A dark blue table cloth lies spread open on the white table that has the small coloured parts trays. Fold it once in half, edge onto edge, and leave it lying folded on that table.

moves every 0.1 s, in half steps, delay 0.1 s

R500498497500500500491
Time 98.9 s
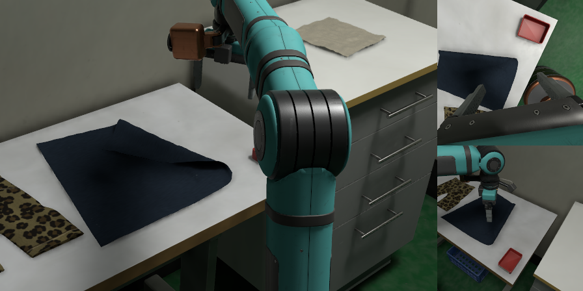C532 R515680590500600500596500471110

R487500501500512500500
R467504508500530500484
R444508516501550499500
R428514519503562500488
R423520522503568500500
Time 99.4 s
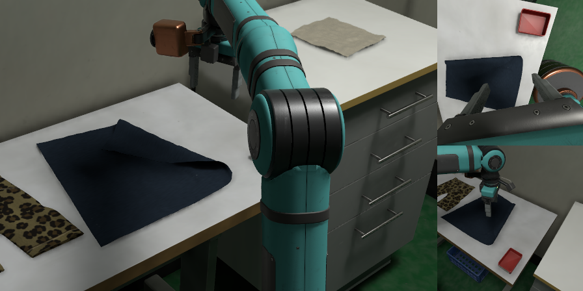C532 R504682594501600501581500441078

R421526520503568500489
R423534522503568500500
R421538520503568500488
R423540522504570502500
R423546522504570502489
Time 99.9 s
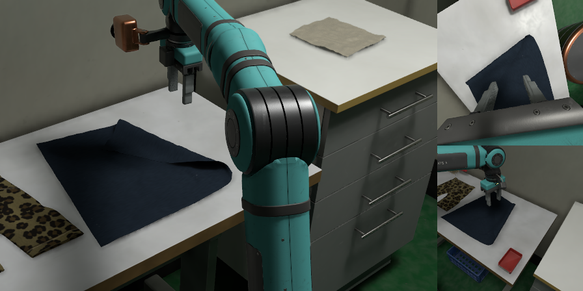C532 R485691599502600502536501407045

R421548520504570502500
R421554520503570503488
R420556522503568503500
R423560522504568502489
R421560520504568502500
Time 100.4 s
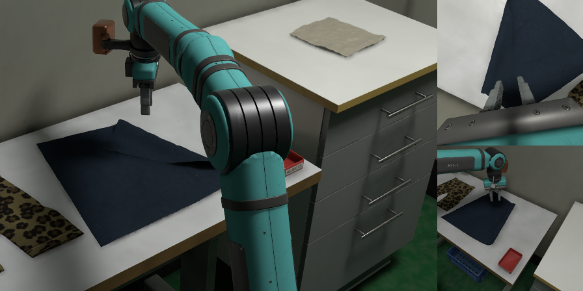C532 R468704604502600502486502401021

R421564520504568502496
R423566522503558500500
R425568522503544500497
R433562518501530501500
R444552513501520501500
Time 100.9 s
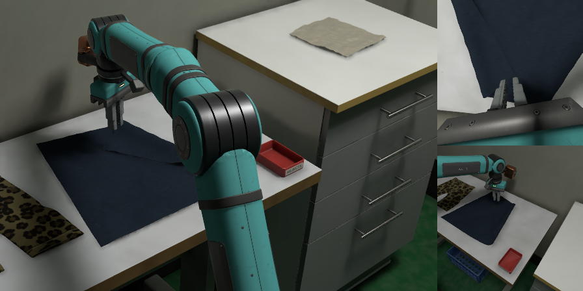C532 R448721610503600503444504417014

R464534508501512501500
hold
R497500500
hold
hold
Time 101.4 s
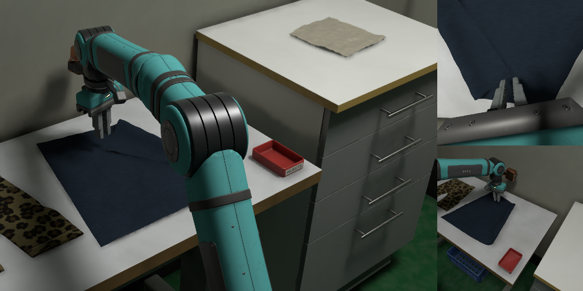C532 R445724611503600503441504419014

hold
hold
R500496497
R502494496
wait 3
R515512489
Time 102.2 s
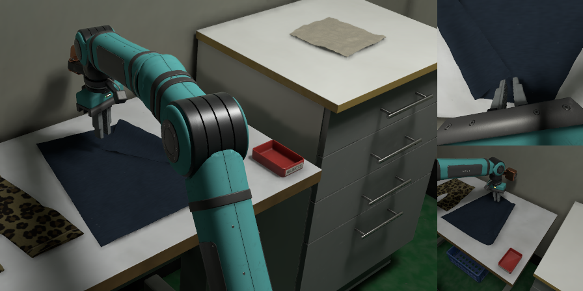C532 R445724611503600503441504419014

R526528481
R528538483
R517540490
R506538495
R503532497
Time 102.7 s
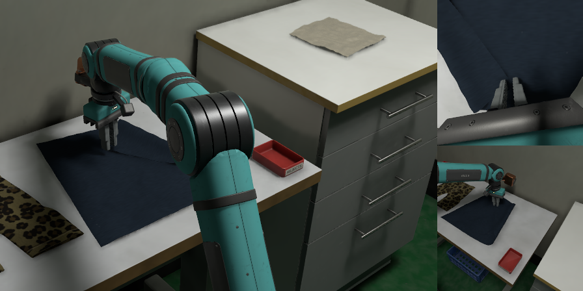C532 R449733608502600503441504419014

R501518499
R501506499
hold
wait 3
R507502505500500500506
R512500513499500501525
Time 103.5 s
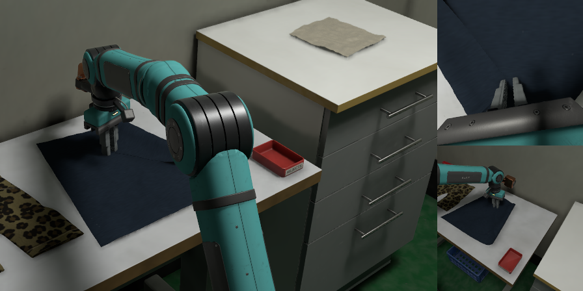C532 R450734609502600503441504419024

R517500519497500503500
R517500519497500503523
R517500519
R516500518500500500520
R517500519
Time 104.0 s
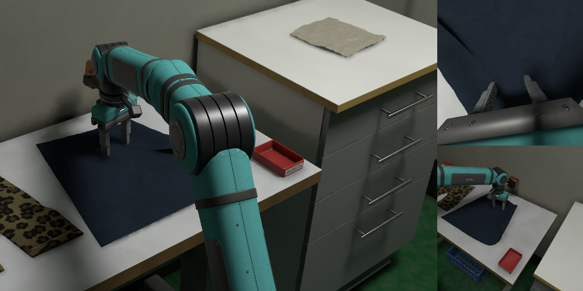C532 R453734614501600501441501419078

R517500519500500500519
R517500519
R516500518500500500514
R512500513
hold
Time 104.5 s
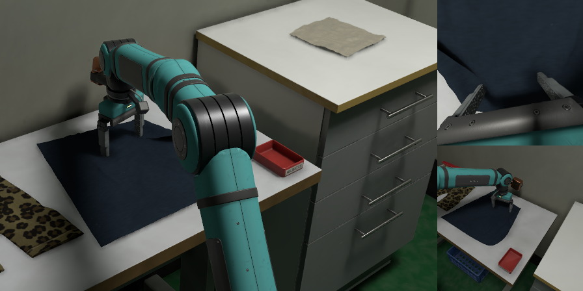C532 R456734618500600501441501419110

hold
hold
R504494502
R507490505501502499493
R519486512506504497500
R532484517509506495493
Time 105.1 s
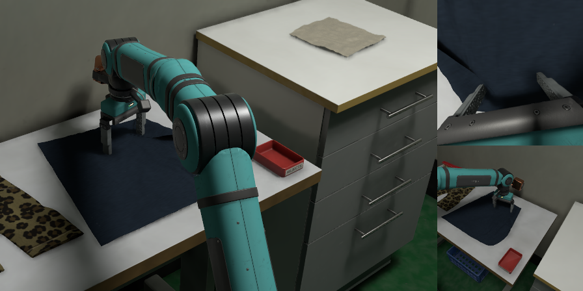C532 R458734619501600502440502420103

R547484525512508492500
R555488528513510491488
R561490531516514491500
R562490533519518491486
R558490537519522491500
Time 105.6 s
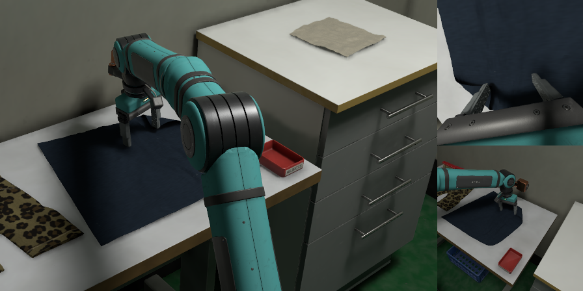C532 R470731626508599512433515427075

R553492541520522490493
R547494546519518491500
R540494550517514492493
R534494553516512494500
R530494554514512495493
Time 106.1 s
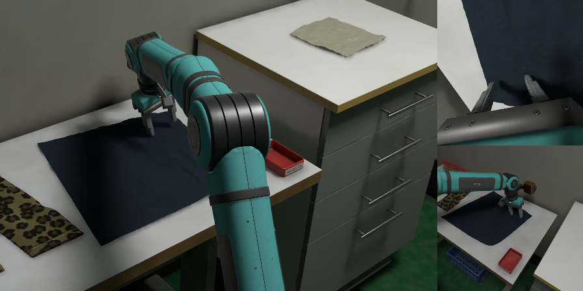C532 R481731638517595524425529440061

R527494554514510495500
R530494554513510494496
R531492552513510494500
R533488548510508496500
R534478540506502497500
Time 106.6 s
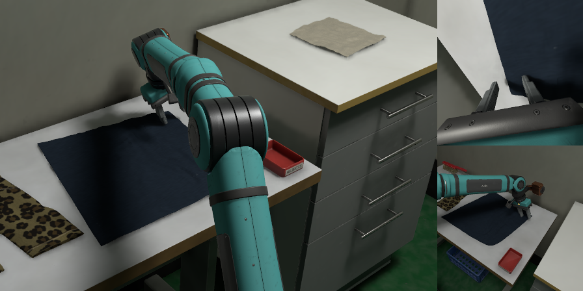C532 R488729652523592532422537450050

R533466524500496497504
R526448493493486498500
R516440464489478499500
R507440442489478499500
R499452439490482498500
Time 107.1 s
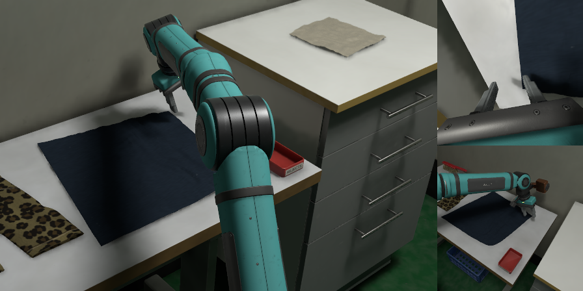C532 R492719648521593530428535440054

R495474456
R498488480497496500500
hold
hold
hold
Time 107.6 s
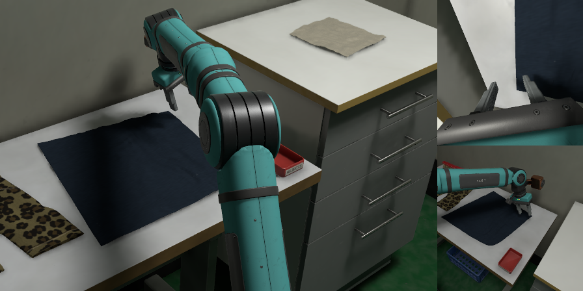C532 R492716643520594528431534436054

R496496471497488503500
R491498443494474503503
R489496413491460505500
R484500396488450505500
R481502384487444506500
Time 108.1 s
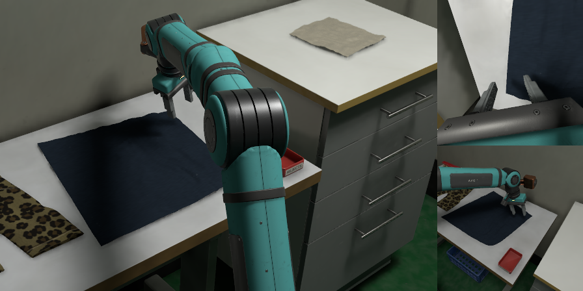C532 R490717630512596527447529420057

R480504377486442505500
R482504376484442504500
R483506375483442502500
R483506375484442501500
R482508373483442499503
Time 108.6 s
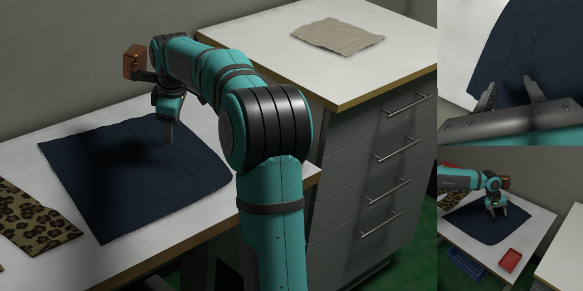C532 R485719598499599517495517402058

R482508373483442499500
R485508373483442496500
R488508373485440495500
R486510375486442494500
R487510379487452495500
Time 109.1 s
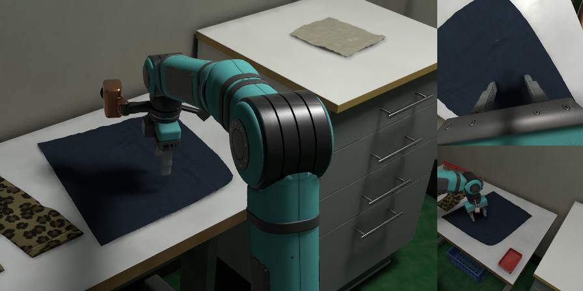C532 R482721572498600506537506408060

R487510385490464495500
R489508399492476497500
R491506419494484497500
R497502452
R500500479
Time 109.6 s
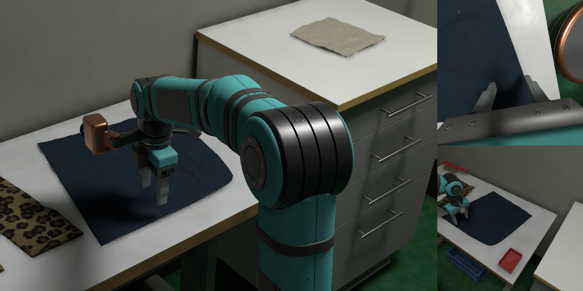C532 R480724551500600501556501417060

R500498494
hold
hold
R501516499
R501534499
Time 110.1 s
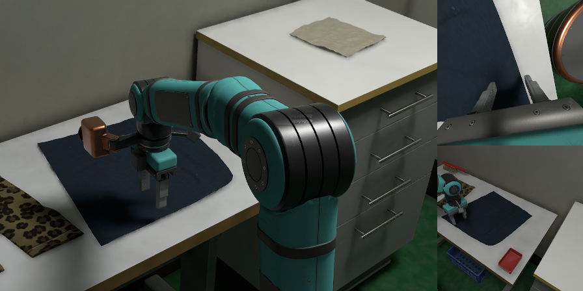C532 R479724550500600500555500417060

R501544499
R501538499
R502532496
R500526497
R501516499
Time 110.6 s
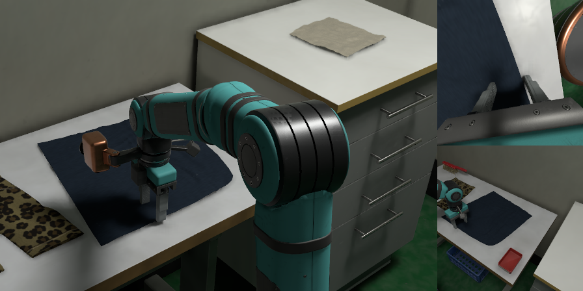C532 R480734550500600500555500417060

R501506499
hold
hold
R497500503500500500496
R495500507499500499484
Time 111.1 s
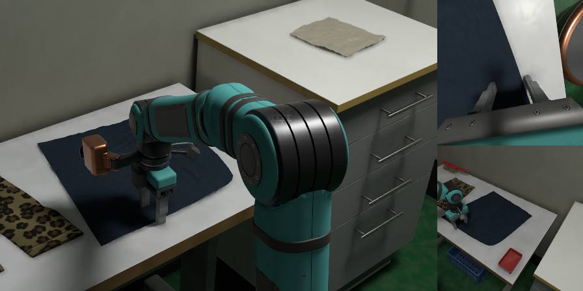C532 R479735551500600501555501417056

R494500511
R492500512500500500490
R492500512500500500490
R491500511500500500490
R491500511500500500490
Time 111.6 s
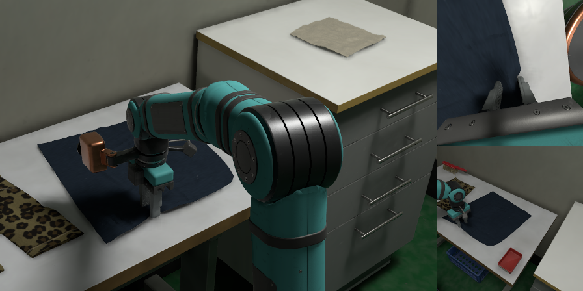C532 R477734554500600500555500417024

R492500512500500500490
R492500512500500500490
R492500512500500500490
R495500507500500500494
hold
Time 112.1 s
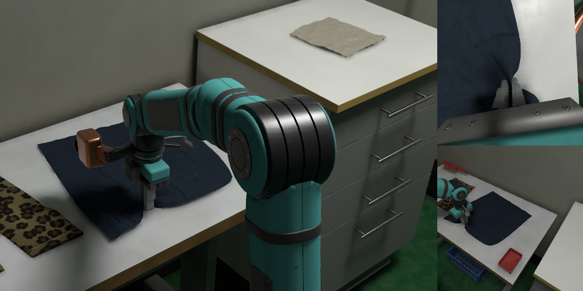C532 R475734557500600500555500417006

R500500497500500500503
R500500497500500500495
hold
hold
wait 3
R500494500488500492500
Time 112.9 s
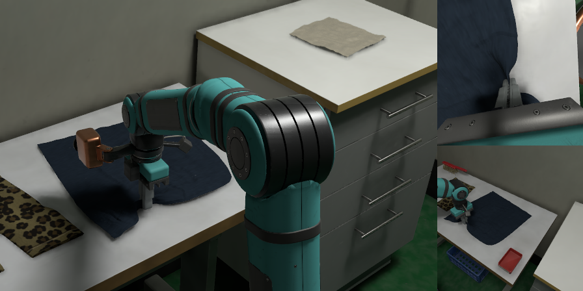C532 R475734557500600500555500417002

R499488501475500485500
R497486506467500479500
R498484504466500477500
R498484504466500477500
R497484506466500477500
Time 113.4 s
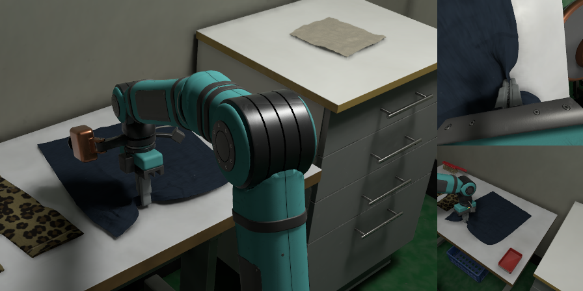C532 R475732558515596477553473420002

R492488510469500477500
R489490515471500480500
R483490523470500482500
R479490530468500480500
R474494537474500483500
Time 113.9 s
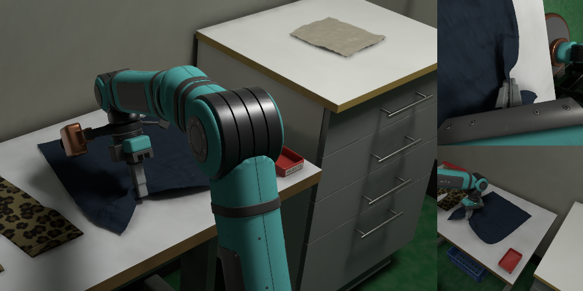C532 R472730562528586457547448429002

R471496543484500488500
R463494555499500499500
R454496569511500506500
R450496578516500512500
R448498580521500514500
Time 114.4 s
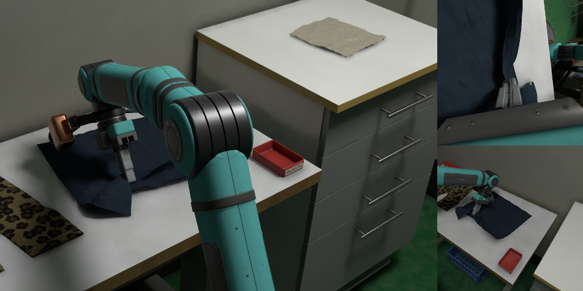C532 R463729575532582452545443432002

R450498578526500517500
R451498574530498518500
R453496573533498521500
R451496571534500523500
R453496570536500524500
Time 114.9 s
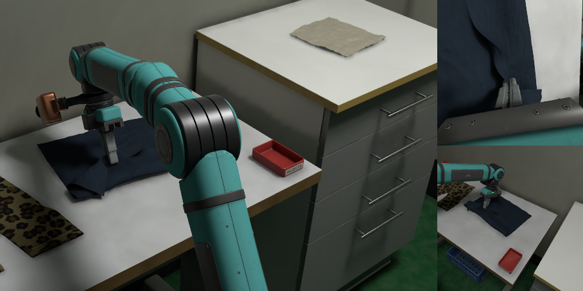C532 R450729595518595473553468421002

R456498567536500524500
R457498563536500524500
R459498562537500523500
R459498562536500522500
R460502560533500521500
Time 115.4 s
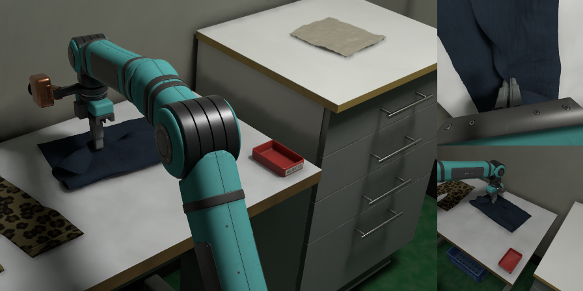C532 R440730610500600500555500417002

R466506552527500518500
R473510541522500515500
R483506523
R492502510507500505500
hold
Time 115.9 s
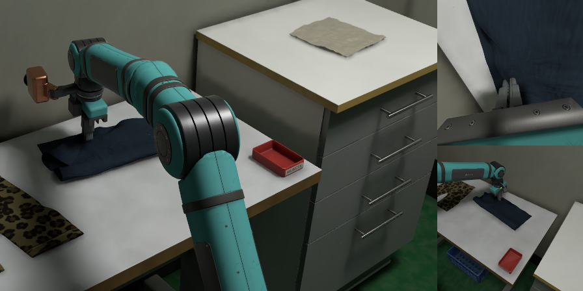C532 R434732619491599514555517418002

hold
hold
R502496496506514503500
R502496496511526506500
R500494497515536508500
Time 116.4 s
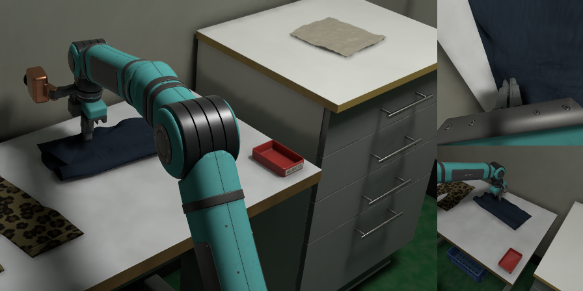C532 R434732619490598516550519416002

R500494500515534508517
R497492503513524505500
R497488506508510503523
R493478507511502503500
R487472509515500505512
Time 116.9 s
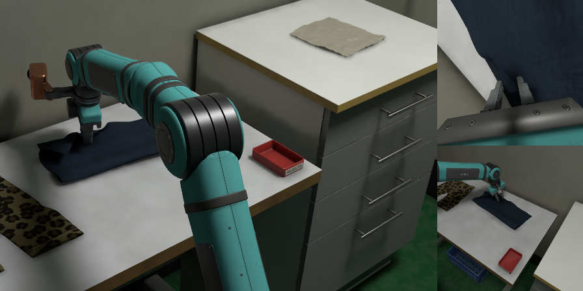C532 R433730620490595528532530410034

R481458509520500507500
R480448510521498508512
R488432508517492506500
R500418500511486503511
R515408487499478499500
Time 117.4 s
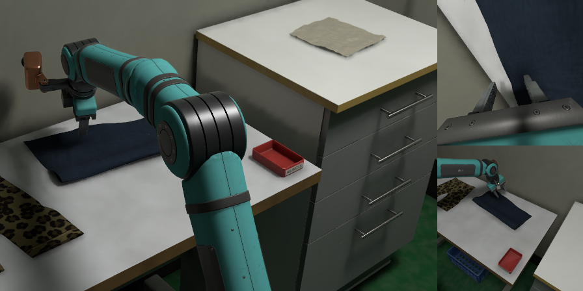C532 R430718622484590540534543416069

R525408474489472494507
R531418469485472492500
R531434466485476492500
R522460474490484495500
hold
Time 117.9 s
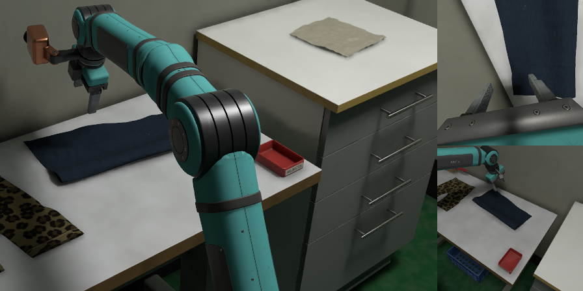C532 R435702616482594529551534421076

hold
hold
hold
hold
hold
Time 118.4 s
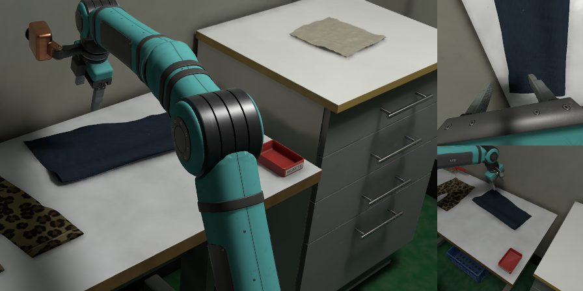C532 R436701616482594528553533422076

hold
hold
hold
hold
hold
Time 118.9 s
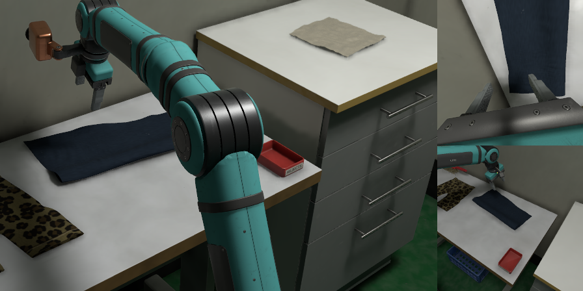C532 R436701616482594528553533422076

done
